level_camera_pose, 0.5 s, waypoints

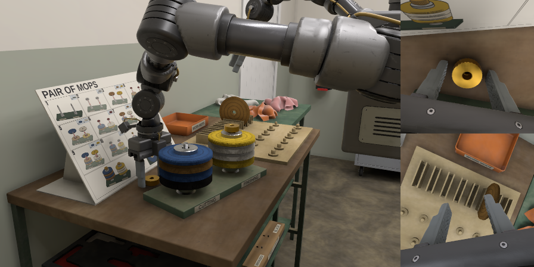R 124 133 1324, -37 91 18, -13 -24 96, 50. L -129 388 892, 0 100 0, 67 0 75, 58. Camera 405, 0 28 96, 100 0 0
R531533581463591518487476596050 L468597473500600500567500575058

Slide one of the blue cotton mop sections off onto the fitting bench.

L469583472500600500567500575071
